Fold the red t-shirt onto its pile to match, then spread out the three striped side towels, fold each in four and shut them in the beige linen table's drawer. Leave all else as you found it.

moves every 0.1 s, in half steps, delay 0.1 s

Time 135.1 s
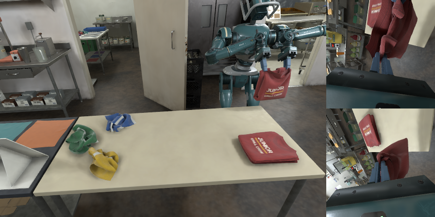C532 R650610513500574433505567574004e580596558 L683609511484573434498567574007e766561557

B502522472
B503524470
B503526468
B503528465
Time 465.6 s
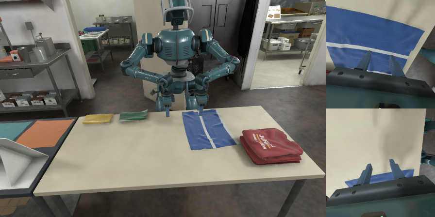C532 R504662485500600500497500600050e445600529 L554660483500600500497500600050e611603534

B500535500
B500533500
B500530500
B500528500
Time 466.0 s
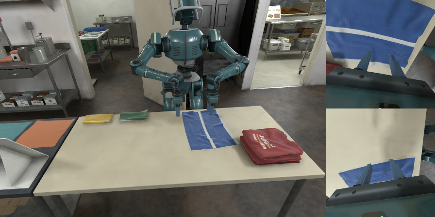C532 R519662485500600500497500600050e460600530 L569660484500600500497500600050e626603534

B500525500
B500522500
B500518500
B500515500
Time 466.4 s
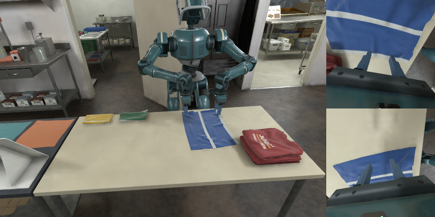C532 R530662485500600500497500600050e469600530 L580660484500600500497500600050e635603534

B500511500
B500507500
B500504500
hold
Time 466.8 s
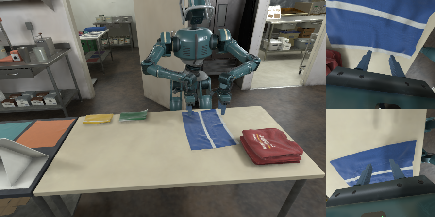C532 R534662485500600500497500600050e473600530 L584660484500600500497500600050e639603535

hold
hold
R498502514500500500496 L500502514500500500496
R499506528500500500488 L501506530500500500488
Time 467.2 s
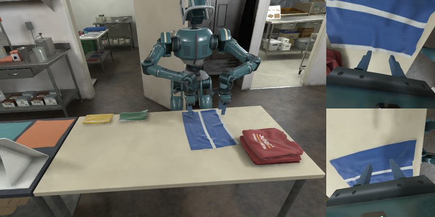C532 R533662487500600500497500600043e472600530 L584661486500600500497500600042e640603535

R497512544 L501512546
R498518554500500500492 L500518556500500500492
R497526558 L501526561
R498532556502500500493 L501530559500500500493
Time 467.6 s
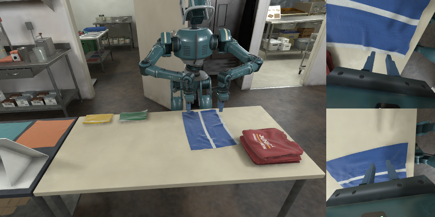C532 R533665497500600499497501600031e467603533 L584664496500600499497501600031e646607539

R496538554 L500536556
R498542550500500500494 L498542550502500500495
R499550544 L499548544
R500554534 L500550536500500500497
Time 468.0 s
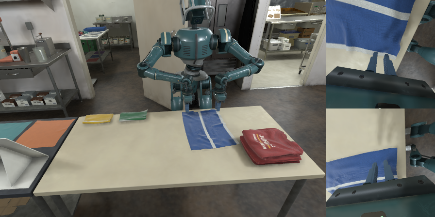C532 R533676509500600500497500600018e464608536 L584674508500600500497500600016e649612543

R499546524 L499544524
R498534516e500510504 L500534514
R499518506 L499518506
R500506500500500500497
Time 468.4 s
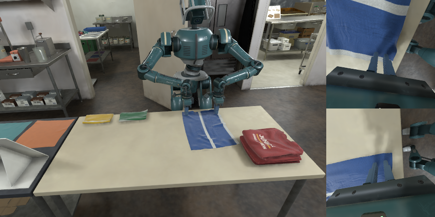C532 R532682511500600500497500600017e464611537 L584680511500600500497500600016e650615545

hold
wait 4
R500502500 L500502500
R500504500
L500504502
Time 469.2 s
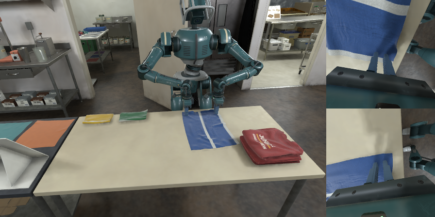C532 R532682511500600500497500600015e464611538 L584681511500600500497500600016e650615545

R500504500 L500504502
R500504500 L500504500
R500504502 L500504500
R500504502 L500504500
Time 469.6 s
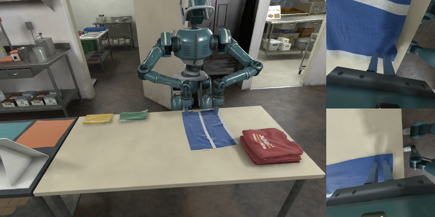C532 R532683511500600500497500600015e464611538 L584681511500600500497500600016e649616545

L502504502
R497504506 L503504508
R497504508 L505504513
R495504509 L504504515
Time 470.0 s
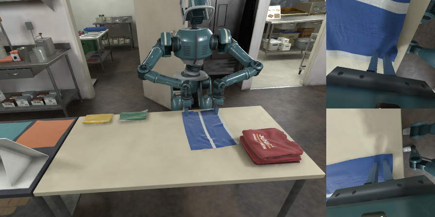C532 R532683512500600500497500600015e463611538 L584682513500600500497500600016e650616545

R495504507 L504504515
R495504507 L504504515
R495504509 L504504515
R493504509 L504504515
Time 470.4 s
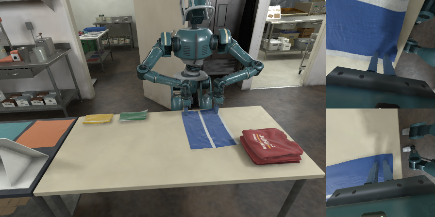C532 R531683514500600500497500600015e462611538 L585682515500600499497501600016e652616546

R493504507 L506504515
R495504507 L506504515
R495504507 L506504515
R495504509 L504504515
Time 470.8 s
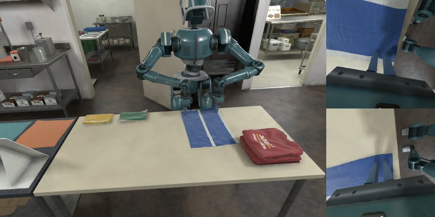C532 R531683515500600500497500600015e461611539 L586682518500600499497501600016e653616548

R495504507 L505504513
hold
hold
hold
R498490500502500500503 L500490500
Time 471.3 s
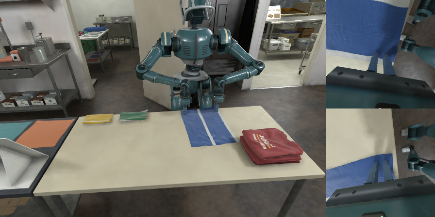C532 R530683516500600500497500600015e461611539 L586682519500600499497501600016e654617548

R498474498502502500506 L500474498502500500505
R501452490 L501452490
R504442484500500500506 L502442484500500500510
R505442472 L499442470
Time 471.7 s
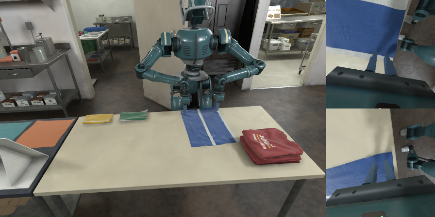C532 R530674514500600500498500600027e460608538 L586673518500600500497500600027e655613547

R506448462500498500505 L499448458502498500505
R509456453 L500454450
R510462447500498500506 L502462446500498500506
R511470443500496500500 L501468442
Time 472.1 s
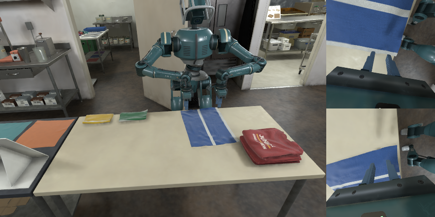C532 R532665506500600501497499600036e463603535 L586664509500600501496499600036e652608543

R509476439500496500506 L501476438500496500505
R509486437500496500500 L499486436
R509494435498496500504e538486480 L502496434498496500505
R509504435 L501504436498496500500
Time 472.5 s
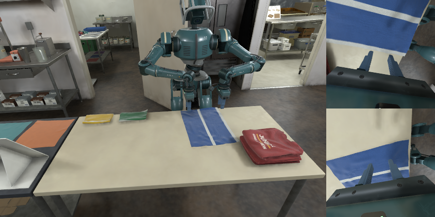C532 R534661491500600501493499600048e471600531 L587660494500600501494499600048e646606539

R509508435498498500500 L501510440500496500500
R506510446 L500512450
R504510462500498500500 L500510464498498500500
R502506482 L500506482
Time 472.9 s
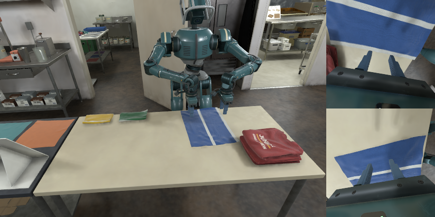C532 R536663480500600501492499600048e479600528 L587662483500600501492499600048e640605535

R503502494498500500503 L499502494498500500503
L500500500
hold
hold
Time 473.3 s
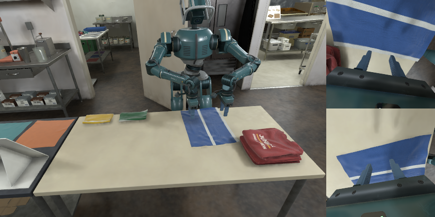C532 R536663479500600500492500600051e479600528 L587662482500600500492500600051e639605535

hold
hold
R500512500 L500512500
R500526500 L500526500
R500544500 L498544502e494512501
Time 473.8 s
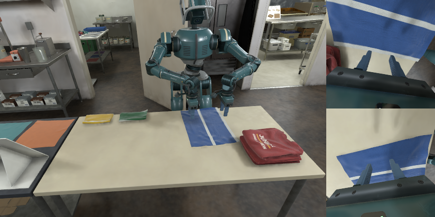C532 R536665479500600500492500600051e480602528 L587664482500600500492500600051e639607536

R500554502500498502500 L498554502
R500558502 L498560502
R500558500 L498558502
R500546500 L500546500
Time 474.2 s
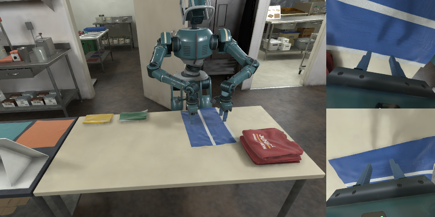C532 R536678479499600500491500600051e482607529 L586677483500600500492500600051e637611536

R500534500 L500532500
R500516500 L500518500
hold
R500500500
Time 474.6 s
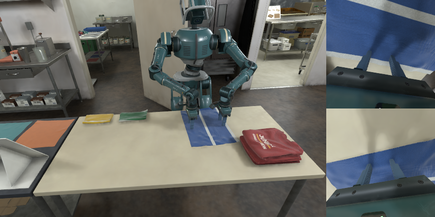C532 R536682479499600500491500600051e483609530 L586681483500600500491500600051e636613537

hold
hold
R500504500 L500502500
R500506500 L500506500
R500508500500500500497 L500508500
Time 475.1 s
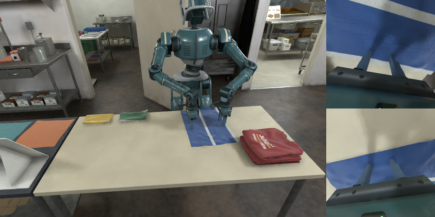C532 R536683479500600500491500600051e484610530 L586682482500600500492500600051e636613537

R500508500500500500496 L500508500500500500497
R500510500500500500490 L500510500
R500510498500500500503
R498510498
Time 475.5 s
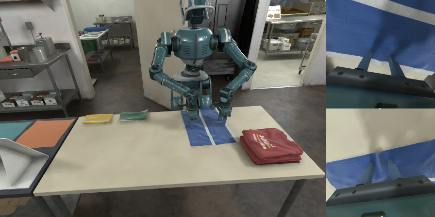C532 R536683479500600500491500600045e484610530 L586682482500600500491500600048e635614537

hold
R498508502 L500508502
R498508502500500500495 L500508502502500500497
hold
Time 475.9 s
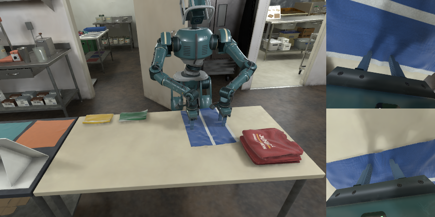C532 R536683479500600501491499600045e484610530 L586682482500600500491500600046e636614537

hold
hold
R498510500498500500496 L500508502502500500495
hold
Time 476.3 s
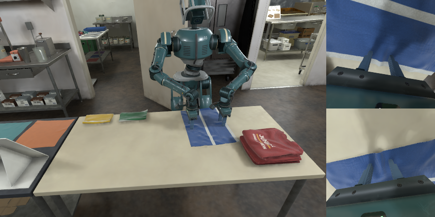C532 R536683479500600500491500600041e484610530 L586682482500600500491500600041e635614537

L500510502
R498508500
R498508500500500500496 L500510502502500500496
hold
R498510498500500500496 L500508502502500500496
